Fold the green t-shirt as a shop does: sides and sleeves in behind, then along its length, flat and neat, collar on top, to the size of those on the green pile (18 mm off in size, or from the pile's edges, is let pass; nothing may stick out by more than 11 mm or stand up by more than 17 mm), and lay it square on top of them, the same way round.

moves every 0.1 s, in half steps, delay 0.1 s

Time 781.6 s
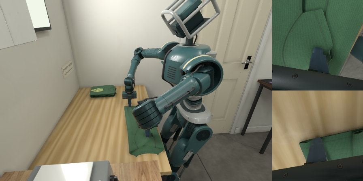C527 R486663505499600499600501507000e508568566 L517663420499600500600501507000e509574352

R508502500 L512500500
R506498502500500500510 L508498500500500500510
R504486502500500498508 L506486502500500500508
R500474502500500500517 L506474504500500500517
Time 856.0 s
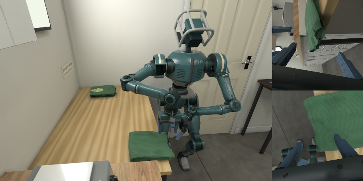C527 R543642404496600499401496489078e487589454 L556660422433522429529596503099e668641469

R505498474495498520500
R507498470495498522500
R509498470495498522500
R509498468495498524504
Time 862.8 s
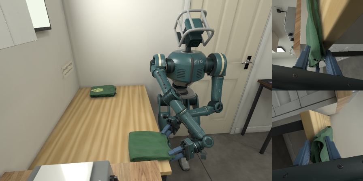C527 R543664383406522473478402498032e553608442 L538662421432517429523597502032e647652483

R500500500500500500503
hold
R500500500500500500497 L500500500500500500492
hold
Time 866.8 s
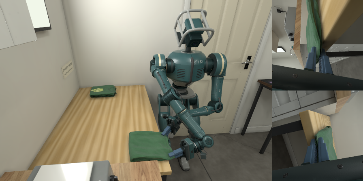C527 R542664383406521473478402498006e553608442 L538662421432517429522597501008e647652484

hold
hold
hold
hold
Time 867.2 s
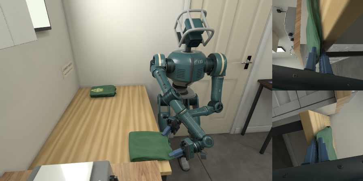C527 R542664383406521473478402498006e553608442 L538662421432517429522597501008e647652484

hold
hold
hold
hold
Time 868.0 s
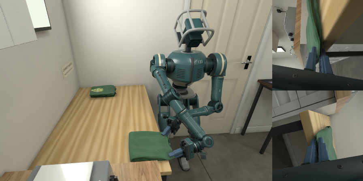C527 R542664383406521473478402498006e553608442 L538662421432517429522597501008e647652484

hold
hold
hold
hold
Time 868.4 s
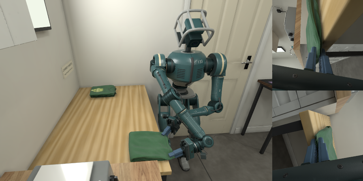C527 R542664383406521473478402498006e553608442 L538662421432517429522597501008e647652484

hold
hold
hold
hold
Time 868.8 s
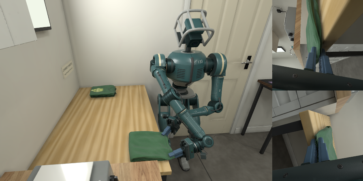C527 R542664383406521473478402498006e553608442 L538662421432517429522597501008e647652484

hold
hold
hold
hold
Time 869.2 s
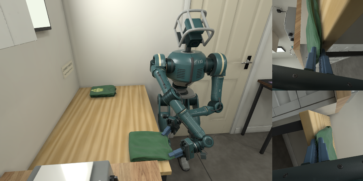C527 R542664383406521473478402498006e553608442 L538662421432517429522597501008e647652484

hold
hold
hold
hold
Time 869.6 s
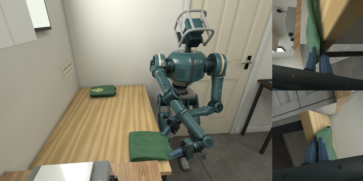C527 R542664383406521473478402498006e553608442 L538662421432517429522597501008e647652484

hold
hold
hold
hold
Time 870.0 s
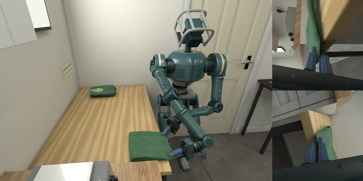C527 R542664383406521473478402498006e553608442 L538662421432517429522597501008e647652484

hold
hold
hold
hold
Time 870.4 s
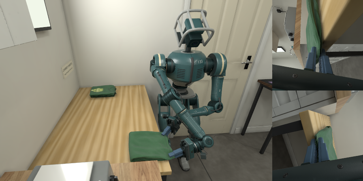C527 R542664383406521473478402498006e553608442 L538662421432517429522597501008e647652484

hold
hold
hold
hold
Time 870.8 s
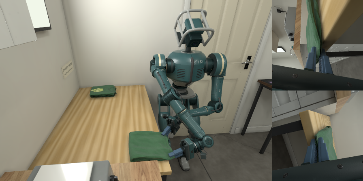C527 R542664383406521473478402498006e553608442 L538662421432517429522597501008e647652484

hold
hold
hold
hold
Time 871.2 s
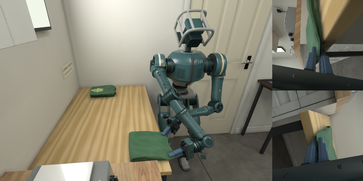C527 R542664383406521473478402498006e553608442 L538662421432517429522597501008e647652484

hold
hold
hold
L500502500500500500497
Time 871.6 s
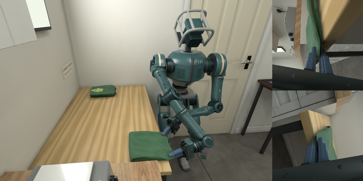C527 R542664383406521473478402498006e553608442 L538662421432517429522597501008e647652484

hold
hold
hold
hold
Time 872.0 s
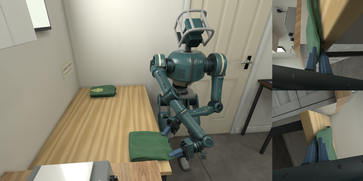C527 R542664383406521473478402498006e553608442 L538662421432517429522597501007e647652484

hold
hold
hold
hold
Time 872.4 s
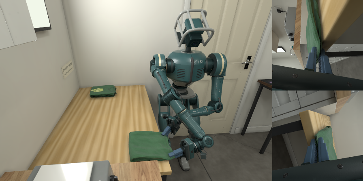C527 R542664383406521473478402498006e553608442 L538662421432517429522597501007e647652484

hold
hold
hold
hold
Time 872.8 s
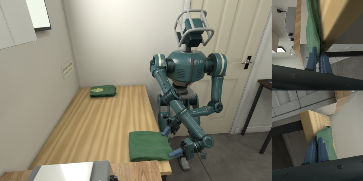C527 R542664383406521473478402498006e553608442 L538662421432517429522597501007e647652484

R500502500500500498500 L500500500
R500498500500500496500 L500496500
R500494500500502494500 L500492500502500498500
R500490502500502494500 L500488500502500496500
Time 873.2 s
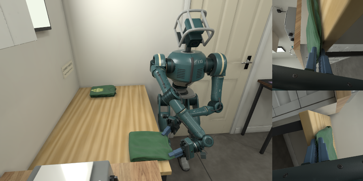C527 R542663383406523473477403498005e552607442 L538662421432517429523597502007e647652484

R500486502500500494500 L500484500500500494500
R500480500500500494500 L500480500500500494500
R500478500502500494500 L500478502502500492500
R500474500502500492500 L502474502502500492500e503486472
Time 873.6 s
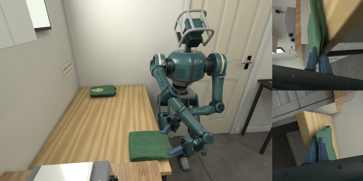C527 R543660383407527474472404498005e548603440 L538658421433520429527596502007e648650480

R502472502500500490500 L502472502502500490500e503484470
R502468502500500490500 L502470500502500490500e501484470
R504466502502500490500 L504466500500500488500e499482472
R504464502502500488500 L504462502500500488500e497482472
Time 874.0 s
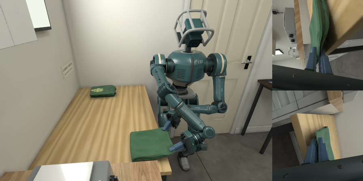C527 R543653383410534473465406498005e543596437 L539652421434526429534594503007e649647474

R504462502502500488500 L504462504502500488500e495480472
R504464502502502488500 L506464504502500486500
R504464502502502488500 L506464502502500486500
R506464502500500488500 L506462500502500488500
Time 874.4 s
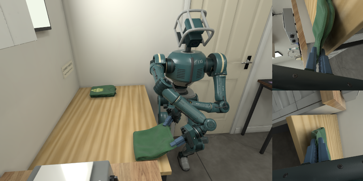C527 R544645384413543474457410497005e537588436 L540644422437533429543590503007e648643468

R506464500500500486500e482458499 L506462500502500488500
R506464500502500486500e488456500 L508464502502500488500e493488484
R506464500502502488500e490456502 L508464502502500488500e493476474
R506464502502502488500e494456502 L510464500500500488500
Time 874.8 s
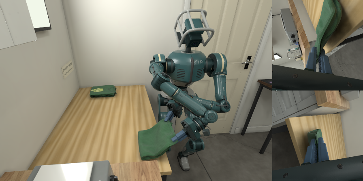C527 R545637384418551475448415496005e533579436 L542636422440539430551586504007e646639464

R508462502500502488500 L510462500500502486500
R510462502500502488500 L512462502502502486500
R512462502502502488500e494468504 L514460502502502488500
R512462500502502488500e498456508 L516462501502502488500
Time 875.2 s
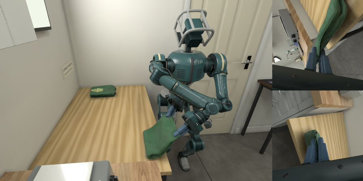C527 R547629384422558476441420497005e531571436 L544628422444545431559580504007e645634458

R514462500500502486500 L518462501500502488500
R516464501500502486500 L518462501500502488500
R514466502502502488500e498472506 L520466501502502488500
R516466501502502488500e504466508 L520466501502502486500
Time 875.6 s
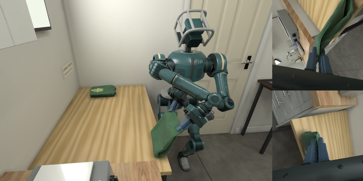C527 R550621384428566477433426497005e530564438 L548620422447550432566575503007e644628454

R518470501500504488500e504472508 L522470501500502486500
R518474501500504486500 L522472501500502488500
R516476501502504486500 L524474501502502488500
R518476501502504486500 L526476501502504486500
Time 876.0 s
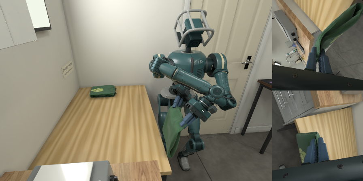C527 R555614385435573480425433498005e531558440 L554613422451556433574567502007e644622450

R522478499500504486500 L528480501502504486500e511472482
R528480497500504486500 L532480499502504486500
R530482497500504486500e516486503 L536480497500504486500
R532482497500504486500e520480505 L540482497500506486500
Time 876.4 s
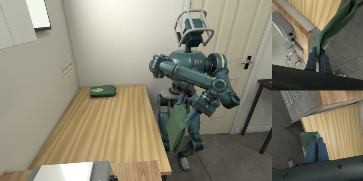C527 R559610384441579482420440500005e532556440 L559609422454561435580560500007e646618447

R532482497500506486500e520486503 L542482497499506484500
R532484495500508486500 L542482495499506484500
R530486495499508484500 L540486497500508486500
R528486495497508484500 L540486495500510486500
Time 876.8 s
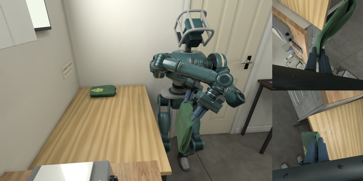C527 R566606384449585484414449505005e536554441 L568605421458565436586551496007e651614444

R524486495498510486500 L540488495500510486500
R520488495498512486500 L536488495500512486500
R514490496498514486500 L534490493497514484500
R508492496498514486500 L528492493497514484500
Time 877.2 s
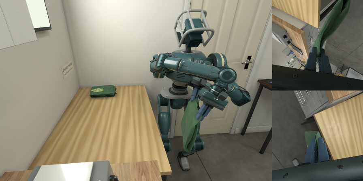C527 R571604383457589487410459512005e538554441 L577602420460569440590542488007e657611443

R504492498498516486500 L524492493498516486500e538470493
R498494498496518486500 L524492491498518488500e548464494
R496492498496520486500 L524494491496520488500e544470499
R496494498496522486500 L522494493496522486500
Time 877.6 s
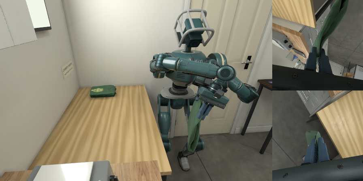C527 R572602382465593489408468525005e537554441 L582601418459571443591532476007e665605442

R494494500496524488500 L522494491496522486500
R494494502494524488500 L522494489496522488500
R494494502494524488500 L522494489496524488500
R492496502494524488500 L520494489494524488500
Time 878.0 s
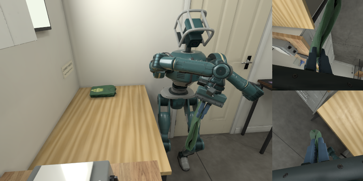C527 R570600382472596491412478542005e534553441 L587600416457573447589523459007e672602443

R492496502494524488500 L520496487494524488500
R490496502494524488500 L520496485494524488500
R492498502492524488500 L518496485494524488500
R492498502492524488500 L516498485492524488500
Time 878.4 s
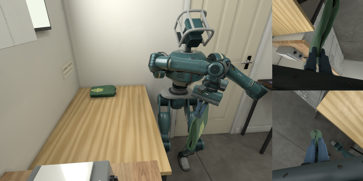C527 R569600383479597491419488558005e528553441 L591599413454575452581513443007e678600444

R492498502492522490500 L515498483492524490500
R494500500492520490500 L515498481492522490500
R494500498490520490500 L513498482492520490500
R494500494490520490500 L511500480490518490500
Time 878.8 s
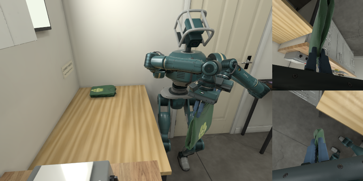C527 R567600383485598488429498570005e523553442 L594599409452575455571503429007e682599446

R494500492490518492500 L511500478490518490500e506504504
R496500490490518492500 L513500474490518492500e504506504
R496500488488516492500 L511500470490516492500
R497498484488516492500 L511500468488514492500
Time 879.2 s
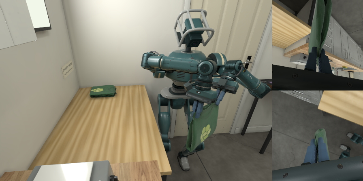C527 R566600381490598482440508579005e519552443 L597599404451575456561493421007e683599446

R497498482488516492500 L509500468488514492500
R497500480488514494500 L509500466488514492500
R497500478488514494500 L509500464488514492500
R497500476488514494500 L509500462488514494500
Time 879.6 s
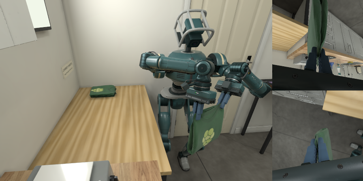C527 R566599377492596475449518584005e516553444 L598599397450574454551483416007e684599447

R499500476488512494500 L509500462488514494500
R499500476490512494500 L507498466490512494500
R499500478490512494500 L505498468490510494500
R497500482490510496500 L505498470492510494500
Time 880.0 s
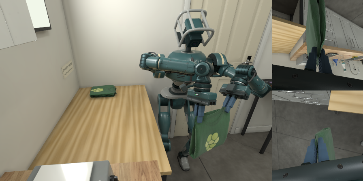C527 R566599372494595468459527587005e516553444 L600599389449572453542474413007e684598446

R497500484492508496500 L507498474492508496500
R500502486494508496500 L505498478494508496500
R500502486494508496500 L505500480494506496500
R500500488 L503498484496504496500
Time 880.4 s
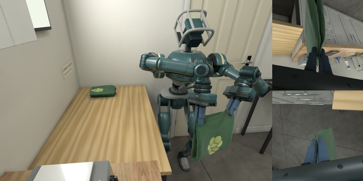C527 R566599369495593463465533588005e516554444 L601599383448571453535468412007e684597446

R498500492498504498500 L502500488498504498500
hold
hold
L502498500
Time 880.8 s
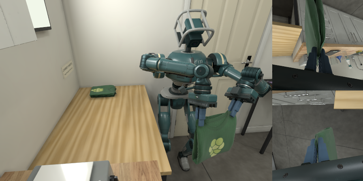C527 R565600367495592462467534588005e517554443 L601599381448571453533466412007e683597445

hold
hold
hold
hold
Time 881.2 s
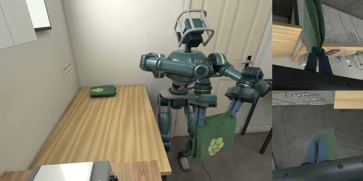C527 R565600368495592462467534588005e517554443 L601599381448571453533466412007e683597445

hold
hold
hold
hold
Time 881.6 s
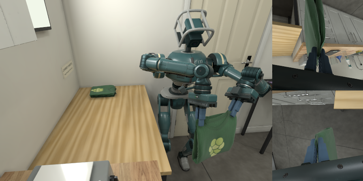C527 R565600368495592462467534588005e517554443 L601599381448571453533466412007e683597445

B501500497
B502501491
B502501485
B503501479
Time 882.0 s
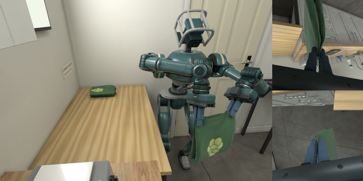C527 R563600368494592462469534589005e516554444 L599599380447571454532466411007e682597444

B505502474
B506503468
R500500498 B506503463
B507502458
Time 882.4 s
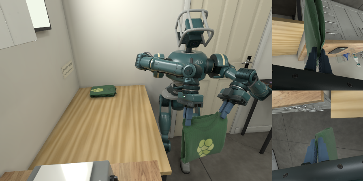C527 R551600369491592463476534591005e511554448 L587599378443571459524467409007e676597436

B508503452
B509503447
B510504443
B511504440
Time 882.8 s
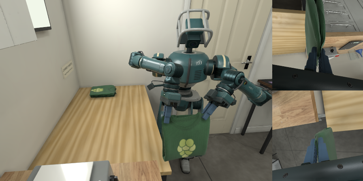C527 R529599373486592465490534593005e502554457 L567599377438571468510466406007e664597422

B512504435
B512504431
B512504428
L500500502498500500500 B513504425
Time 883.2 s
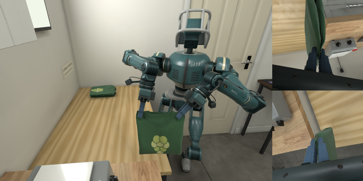C527 R501600384479592468509534594005e491554472 L539599381432571481491466406007e644597405

B514505422
B514505420
B514505418
B515505417
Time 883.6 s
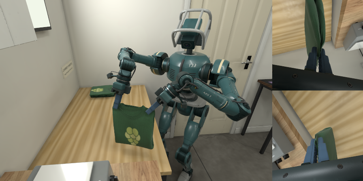C527 R472600404472592474531534589005e483554491 L508599392430571497470466411007e616597391

L502498500 B515505415
B515505414
B515505414
B515505415
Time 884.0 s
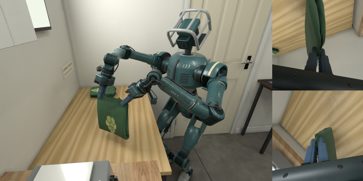C527 R444599437466592483555534576005e480554520 L475599415432571517445466424007e574597383

B515505415
B515505415
B515505417
B514505419
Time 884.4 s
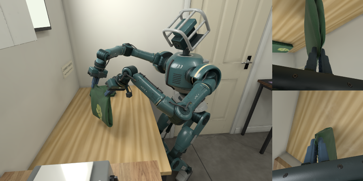C527 R430600467463592491571534562005e482554537 L455599439437571532430466438007e548597385

B514504421
B514504423
B513504425
B512505429
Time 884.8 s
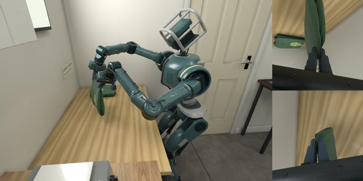C527 R422600502462592500583534543005e490554558 L440599468446571546417466456007e517597394

B512504433
B511504436
B510504440
B510504444
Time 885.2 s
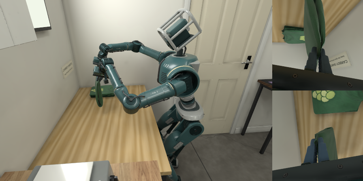C527 R422600532463592508590534526005e500554573 L433599496457571556410466474007e493597407

B509503449
B508503454
B507502459
B506502464
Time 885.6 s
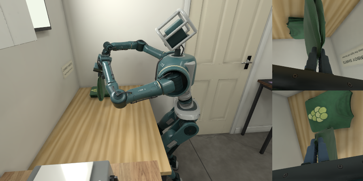C527 R426600554464592513593534512005e510554583 L431599516465571561407466487007e477597420

B505502470
R500500500 B504502476
B503502482
B502501487
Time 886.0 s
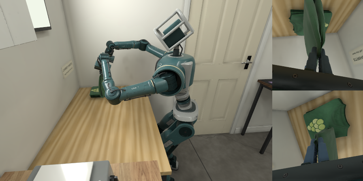C527 R430599566465592516594534504005e517554589 L432599528471571564406466495007e469597430

B501500493
hold
hold
hold
